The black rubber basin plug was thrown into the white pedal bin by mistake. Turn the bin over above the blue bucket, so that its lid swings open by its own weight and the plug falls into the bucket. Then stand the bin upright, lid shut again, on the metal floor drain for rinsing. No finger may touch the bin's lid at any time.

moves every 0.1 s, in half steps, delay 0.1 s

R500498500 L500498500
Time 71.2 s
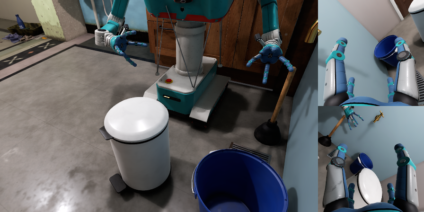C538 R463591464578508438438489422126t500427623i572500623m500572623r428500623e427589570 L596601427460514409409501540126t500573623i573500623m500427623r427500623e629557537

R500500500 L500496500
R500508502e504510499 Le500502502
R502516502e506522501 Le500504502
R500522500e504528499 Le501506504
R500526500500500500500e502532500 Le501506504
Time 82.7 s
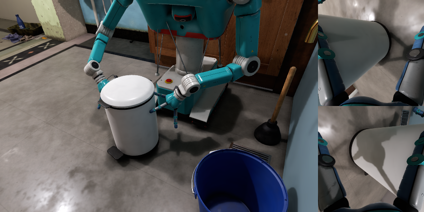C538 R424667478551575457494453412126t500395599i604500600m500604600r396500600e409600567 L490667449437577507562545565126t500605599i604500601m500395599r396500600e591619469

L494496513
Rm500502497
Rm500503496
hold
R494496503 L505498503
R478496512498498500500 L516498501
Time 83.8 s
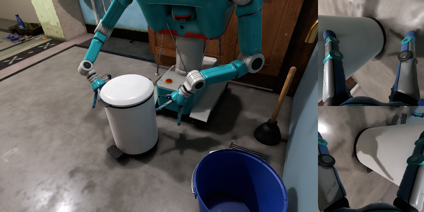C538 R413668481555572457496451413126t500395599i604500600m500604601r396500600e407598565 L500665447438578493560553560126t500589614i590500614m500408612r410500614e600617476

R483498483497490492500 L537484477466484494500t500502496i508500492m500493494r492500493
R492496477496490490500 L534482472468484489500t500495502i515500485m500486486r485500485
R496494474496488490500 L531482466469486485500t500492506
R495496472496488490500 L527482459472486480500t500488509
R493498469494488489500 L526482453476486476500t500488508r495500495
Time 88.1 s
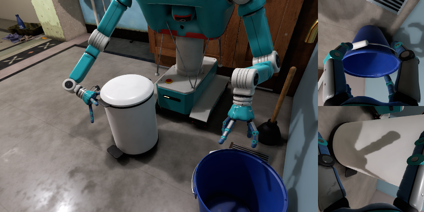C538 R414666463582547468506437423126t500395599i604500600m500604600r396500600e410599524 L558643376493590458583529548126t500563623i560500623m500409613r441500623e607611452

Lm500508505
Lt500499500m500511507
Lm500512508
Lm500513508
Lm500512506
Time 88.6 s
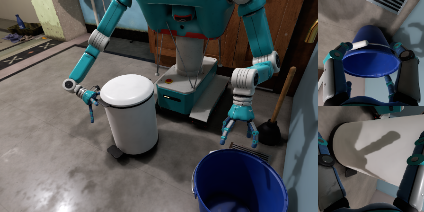C538 R414666463582547468506437423126t500395599i604500600m500604600r396500600e410599524 L558643376493590458583529548126t500561623i560500623m500420619r440500623e607611452

Lt500505500m500512503
Lm500512501
Lt500500501i497500500m500510501r503500500
Lt500485502i479500501m500518505r521500501
Lt500496500i501500500m500503500r499500500
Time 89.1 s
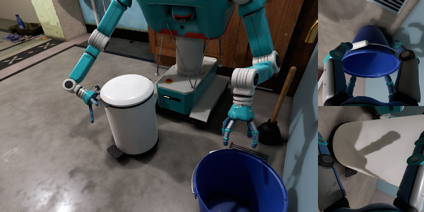C538 R414666463582547468506437423126t500395599i604500600m500604600r396500600e410599524 L558643376493590458583529548112t500563624i558500623m500437624r442500623e607611452

L500508498t500494500i493500501m500510500r507500501
L499530494t500505498i511500499m500496497r490500499
L498550488t500503499i507500499r493500499
L499564484498498502500
L499568484
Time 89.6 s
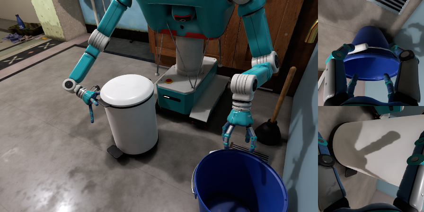C538 R414666463582547468506437423126t500395599i604500600m500604600r396500600e410599524 L558651374493590458583529548104t500559623i558500624m500442623r442500624e605612453

L497564484
L498556486t500488500i492500500m500509500r508500500
L500544490498498502500t500486500i488500500m500512500r511500500
L501528494i489500500m500512500r511500500
Li489500500m500512500r511500500
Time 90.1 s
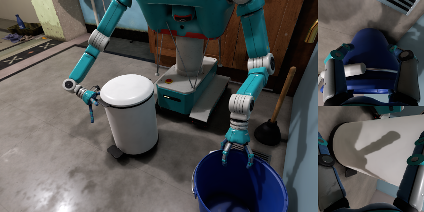C538 R414666463582547468506437423126t500395599i604500600m500604600r396500600e410599524 L558667370492590457581531549086t500549623i551500623m500449623r448500623e601613453

Lt500498500i488500500m500512500r511500500
L500496500t500497500i488500500m500512500r512500500
Lt500495500i488500500m500512500r512500500
Lt500491500i489500500m500507500r512500500
Lt500488500i494500500m500505500r506500500
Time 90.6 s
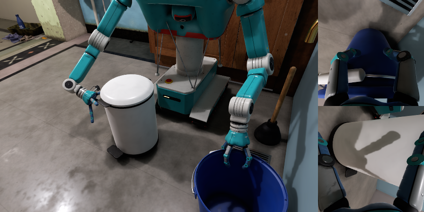C538 R414666463582547468506437423126t500395599i604500600m500604600r396500600e410599524 L558668370492590457581531549064t500543623i535500623m500465623r464500624e601613453

Li498500500m500502500
Lt500495499i491500498m500510498r509500498
Lt500497500i498500500m500502500r502500500
Lt500494499i493500498m500506499r507500498
Lt500488497i487500495m500512496r513500495
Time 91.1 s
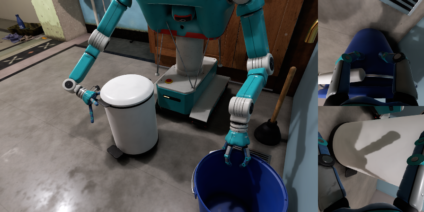C538 R414666463582547468506437423126t500395599i604500600m500604600r396500600e410599524 L558668370492590457581531549046t500531623i527500623m500472622r472500623e601613453

Lt500495500i496500500m500504500r504500500
Lt500497501i504500502m500502502r501500502
Lt500499502m500500503r499500503
Lt500496501m500503501r502500501
Lt500497500i502500500m500505500r505500500
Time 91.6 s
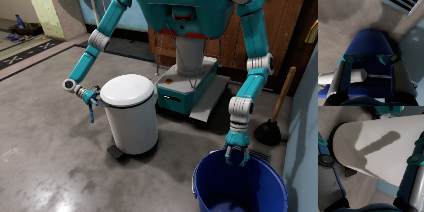C538 R414666463583547468506437423126t500395599i604500600m500604600r396500600e410599524 L558668370492590457581531549032t500524623i526500623m500478623r478500623e601613453

Lt500501500m500506500r505500500
Lm500505500r505500500
Lm500506500r505500500
Lm500506500r505500500
Lm500506500r505500500
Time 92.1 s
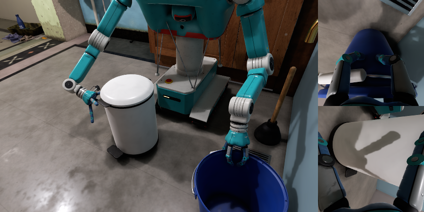C538 R414666463582547468506437423126t500395599i604500600m500604600r396500600e410599524 L558668370492590457581531549025t500524624i527500623m500485624r485500623e601613453

Lm500506500r505500500
Lm500506500r506500500
Lm500506499r506500499
Lm500506499r506500499
Lr506500499
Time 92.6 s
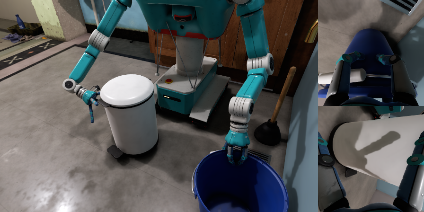C538 R414666463582547468506437423126t500395599i604500600m500604600r396500600e410599524 L558668370492590457581531549017t500524624i527500623m500493624r491500624e601613453

Lt500495498i495500499m500506497r506500497
Lt500491496i488500496m500512492r512500492
Lt500490496i488500496m500514491r513500492
Lt500490496i489500496m500515490r515500491
Lt500489496i490500496m500517489r517500489
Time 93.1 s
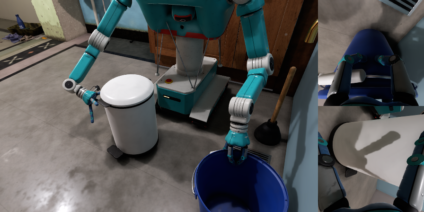C538 R414666463583547468506437423126t500395599i604500600m500604600r396500600e410599524 L558669370492590457582531549011t500519622i519500621m500495623r494500623e601613453

Lt500488495i488500495m500520487r520500487
Lt500487494i487500493m500522484r522500484
Lt500486493i485500492m500524482r524500482
Lt500485492i485500492m500525481r525500481
Lt500484492i484500492m500526480r525500481
L498492500i485500493m500526481
hold
L500494500
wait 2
L492496503500502500500i487500493m499526480
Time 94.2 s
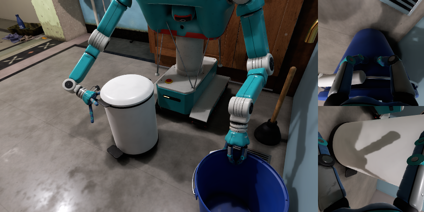C538 R414666463582547468506437423126t500395599i604500600m500604600r396500600e410599524 L558668370492590457582531549009t500518622i516500620m500495623r494500622e601613453

L483496507500504500500m499526479
L476496512498504502500m499527479
L472496515498506502500m498527479
L466496516500508500500m498527479
L460494517500508500500t499485493m498527479
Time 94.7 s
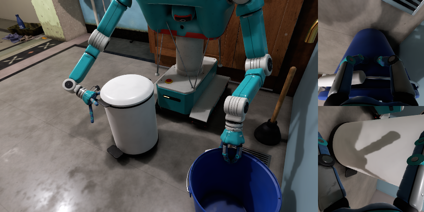C538 R414666463582547468506437423126t500395599i604500600m500604600r396500600e410599524 L552668372491590457583531546009t500518622i516500620m500495623r494500622e598614453

L455494520500508502500t499485493i488500494m497527479
L449494523500510502500t499485493m497527479
L443496524500512500500t499485492m497527478
L439496525498514500500t499485492m497527478
L434496528498514502500t499485492m497528477r526500481
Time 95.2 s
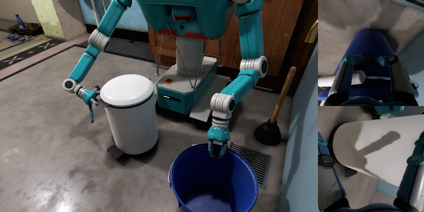C538 R414666463582547468506437423126t500395599i604500600m500604600r396500600e410599524 L538668378487590458587530538009t500518622i516500620m500495623r494500622e592616453

L430494530500514502500t499485492m497528477
L424496531500514502500t499486493m496528478
L424496529500516500500t499486493i489500495m496528477
L424494529500516500500t499486493m496528477
L426494529500514502500t499485493m496528477r526500480
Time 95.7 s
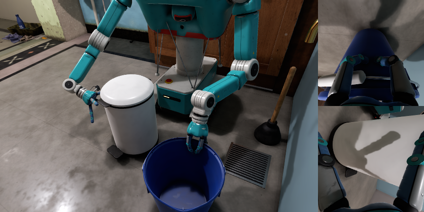C538 R414666463582547468506437423126t500395599i604500600m500604600r396500600e410599524 L517668386481590461592530526009t500518622i516500620m500495623r494500622e581616453

L428496529500514502500t499485492m496528476
L433496526500514502500t499485492i490500495m496528476
L441494522498512500500t499485492m496529476r527500480
L445496520498510500500t499486492m496529476
L450496517500510502500t499486493m495529476
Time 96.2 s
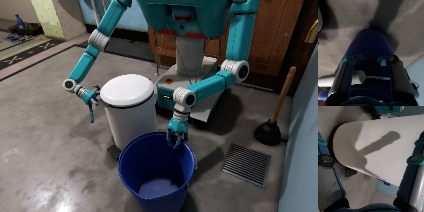C538 R414666463582547468506437423126t500395599i604500600m500604600r396500600e410599524 L498668393477590463594530514009t500518622i516500620m500496623r494500622e570616452

L454494516500510502500t499486493i491500496m495529476r527500479
L460494515500508500500t499486493m495529476
L466494512500506500500t499486493m495529475
L473496511500506502500t498486493m495529475
L477496508500506502500t498486493i492500496m495529475
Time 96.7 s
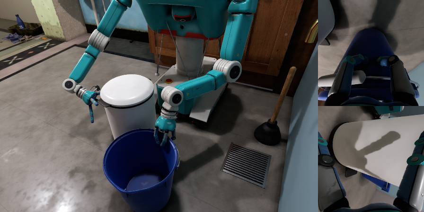C538 R414666463582547468506437423126t500395599i604500600m500604600r396500600e410599524 L487668397474590465595530508009t500518622i516500620m500496623r494500622e563614451

L481496507t498486492m495529474r528500478
L487494506t498486492m495529474
L494494503500502500500t498486493m495529475
Lt498486493m495529475
Lt498486493m495529475
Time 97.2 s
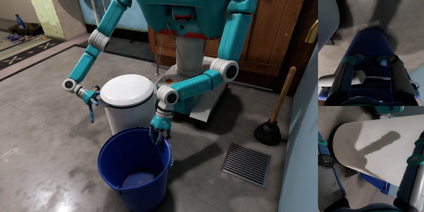C538 R414666463582547468506437423126t500395599i604500600m500604600r396500600e410599524 L483668398473590466595530505009t500518622i516500620m500496623r494500622e561614450

Lt498486493m495529475
Lt499489495i494500498m496524482r522500485
Lt500496498i498500499m498509495r508500495
Lt500501500i501500500m500499500r499500500
Lt500502500i502500500m500498500r498500500
Lt500502500i503500500m500497500r498500500
Lt500503500i504500500m500497499r497500499
Lt500513500i515500501m500481499r479500499
Lt500525500i527500501m500470500r470500500
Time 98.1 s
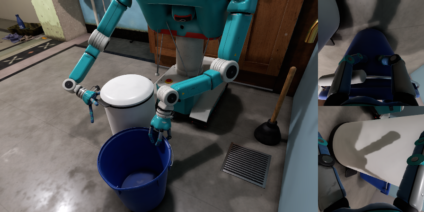C538 R414666463583547468506437423126t500395599i604500600m500604600r396500600e410599524 L483668398473590466595530505019t500523622i522500621m500491623r490500623e561614450

Lt500533498i535500499m500467500r469500500
Lt500517500i521500500m500477500r479500500
Lt500502501i505500500
Lt500492501i493500501
hold
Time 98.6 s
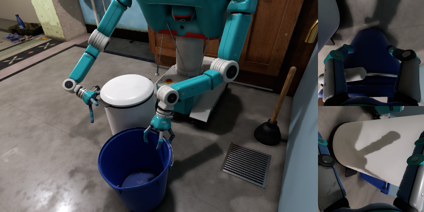C538 R414666463583547468506437423126t500395599i604500600m500604600r396500600e410599524 L483668398473590466595531505079t500550623i551500623m500457623r457500623e561614450

Lt500496500
Lt500503500i503500500m500494500r495500500
hold
hold
Lm500498500
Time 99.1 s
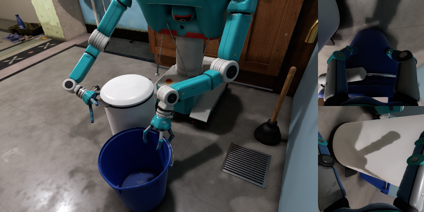C538 R414666463583547468506437423126t500395599i604500600m500604600r396500600e410599524 L483668398473590466595531505084t500548623i549500623m500451623r452500623e561614450

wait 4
L500498500
hold
L500498500
hold
hold
L503478506t500504500i504500500m500496500r496500500
L508458509t500512500i512500500m500488500r487500500
L510444512t500520500i520500500m500480500r480500500
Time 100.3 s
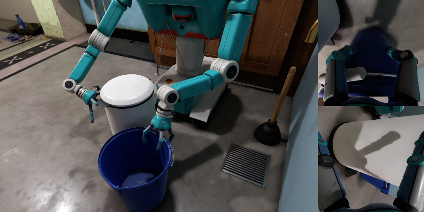C538 R414666463583547468506437423126t500395599i604500600m500604600r396500600e410599524 L484665399473590466595531505089t500551623i551500623m500449623r449500623e562614451

L511436514t500524497i525500497m500475497r475500497
L513424516t500525492i526500491m500474491r474500491
L516420520500500502500t500525486i527500485m500473485r473500485
L519446527500502512500t500524484i528500480m500472480r472500480
L524478536502504524500t500520483i522500482m500479482r478500482
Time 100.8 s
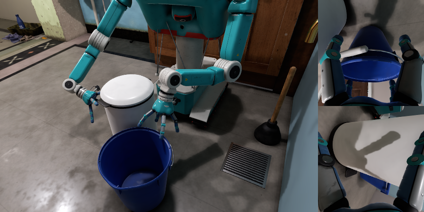C538 R414666463583547468506437423126t500395599i604500600m500604600r396500600e410599524 L487647403471589466594533505126t500589613i588500614m500412614r412500614e567616453

L527500540505504532500t500512488e564520556
L527510542506504535500
L525516540508506535500
L525520538510508535500
L522522535512508534500
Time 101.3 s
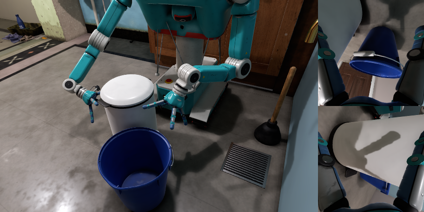C538 R414666463583547468506437423126t500395599i604500600m500604600r396500600e409599524 L494648414444578473580559504126t500599605i604500600m500398603r396500601e586619467

L520524533516508534500
L517526530520508531500
L513524526520506531500
L506520525523506529500
L500516524526508524500
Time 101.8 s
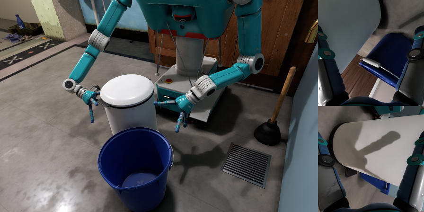C538 R414666463582547468506437423126t500395599i604500600m500604600r396500600e410599524 L498655423421560489559580511126t500599605i604500600m500398603r396500601e600617469

L497516521528508522500
L493518517532508519500
L489516516534508519500
L487514516533508517500
L482514515533508515500
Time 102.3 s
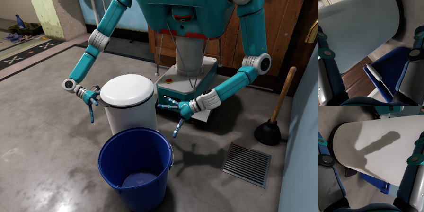C538 R414666463582547468506437423126t500395599i604500600m500604600r396500600e409599524 L496660429411544510545584531126t500599605i604500600m500398603r396500601e599616462

L478514514533508515500
L476514514533508513500
L474514513530508511500
L473512511528508509500
L474510513524508508500
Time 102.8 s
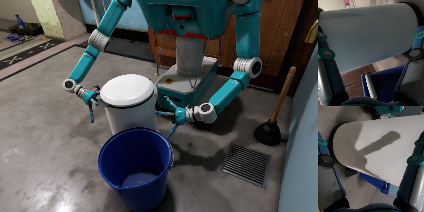C538 R414666463582547468506437423126t500395599i604500600m500604600r396500600e409599524 L489665433408527528538576553126t500599605i604500600m500398603r396500601e586618459

L476508512519506505500
L479504510515504504500
L489500506
hold
L500498500500500500500
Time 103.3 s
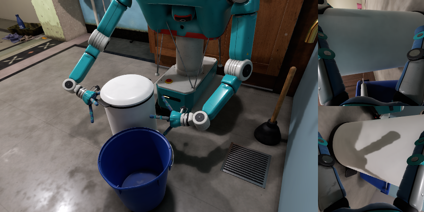C538 R414666463582547468506437423126t500395599i604500600m500604600r396500600e410599524 L484667435408519535537570561126t500599605i604500600m500398603r396500601e579618457

L502498500
hold
hold
hold
hold
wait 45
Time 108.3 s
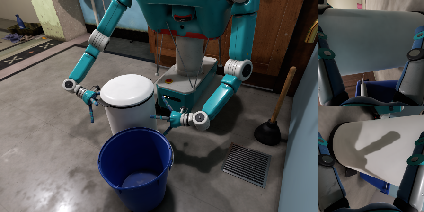C538 R414666463583547468506437423126t500395599i604500600m500604600r396500600e410599524 L484667435408519535537570561126t500599605i604500600m500398603r396500601e579618457

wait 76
R506496499 L492498503
R521496492 L477498508
R533498488502502498500 L464496514500502502500
R536498486 L458496515
R536498486500502498500 L458496515502502502500
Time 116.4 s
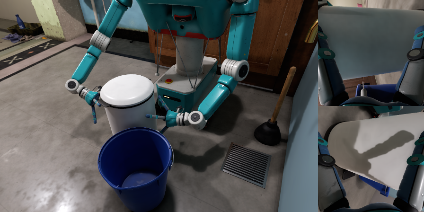C538 R420666460583546468505437422126t500395599i604500600m500604600r396500600e411601527 L477667438408518536537570561126t500599605i604500600m500398603r396500601e573617456

R538496487 L460496515502502502500
R534496488 L464496514500502502500
R530496485500502500500 L471494511
R528496485 L473494509
R526496485 L473494509m500497496
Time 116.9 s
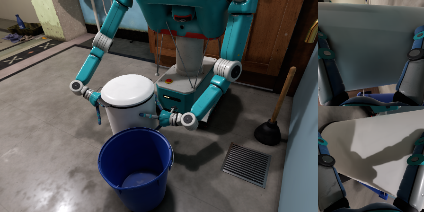C538 R425666459584543467503436423126t500395599i605500599m500605600r396500600e413603528 L472667440409513540537570561126t500599605i606500598m500397601r396500601e566616455

R526496483m500501498 L473494509m500497496
R528496483 L471494509m500497496
R528496483 L469494509i499500501m500497496
R528496483
Rm500501499 L469496509
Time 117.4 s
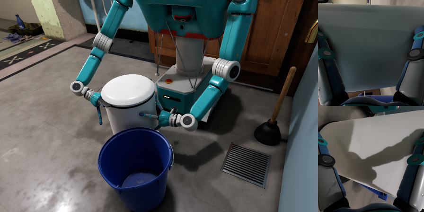C538 R426666459585541467502436423126t500395599i605500599m500605599r396500600e414603527 L472667440409511541536571561126t500599605i606500598m500395599r396500601e564616454

Li499500502
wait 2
Li498500502
hold
R526494483 L469494509i498500503
R526482483m500502497 L467482510
R528466483506502509500 L466466512498490486500
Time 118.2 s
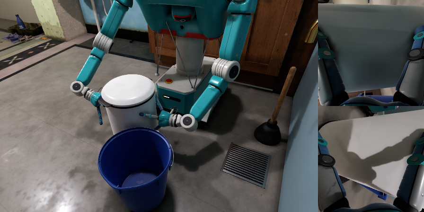C538 R426666459585541467501436423126t500395599i605500599m500604600r396500600e414603528 L472667440409510541536571561126t500599605i606500598m500395599r396500600e565616454

R528450485505502505500 L464448512502492486500
R528442487507504503500 L464438514506492485500t500506493
R530442487510504500500 L464434514508494485500t500506493m500498497
R530442487511504496500 L464436514509494484500t500507492i497500503
R531454489511504496500 L466448516509494484500t500506491
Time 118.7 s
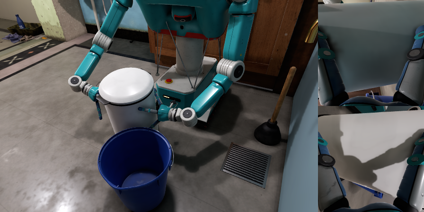C538 R427654459588535468495439421126t500395599i605500598m500605598r396500600e411603535 L471655441410509542537567565126t500601604i606500598m500395598r396500600e572617457

R531464489510504500500 L468458516509494484500t500506491i497500504
R528476487 L470470513t500503495
Ri500500501 Lt500503497
hold
Rm500501499
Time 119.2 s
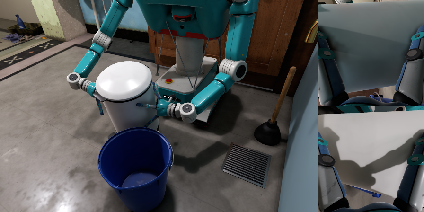C538 R428648460590530468490443419126t500395599i605500599m500605598r396500600e411603536 L471650441410506542537562569126t500604601i605500598m500395598r396500600e573618457

hold
R526488485506502509500 L469484511499496484500t500501499m500498498
R530476487509502505500 L469472511505496483500
R534464484514504498500 L467458512511496482500i496500505
R537454481517504493500 L469450509517498481500
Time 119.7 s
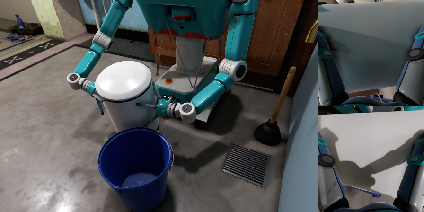C538 R428646459591526467486445418126t500395599i605500598m500605599r396500600e411604537 L470647441410505543537559572126t500604600i605500598m500395599r396500600e574618457

R539448477520506488500 L472444505523500480500
R544442470522506486500i499500501 L475438496525500480500t500501498
R545442464524506486500 L480436489527498479500
R546438458526506483500 L485434482529500479500
R545438456526506485500 L490434477530502477500t500501499
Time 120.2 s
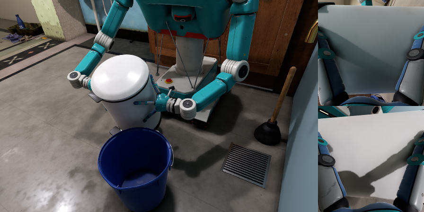C538 R433634454592510462468464412126t500395599i605500598m500606598r396500600e414605537 L471635437410499543539539583126t500604600i605500599m500395599r395500599e576617454

R543438452526504485500i499500502r499500499 L493432473533502478500
R542438450528504483500m500500499 L497432468535500480500
R540438449527504481500 L499434468537502479500t500501499
R540438449529502481500 L500432465537502481500
R538440449529500481500 L502436465537502481500t500501498
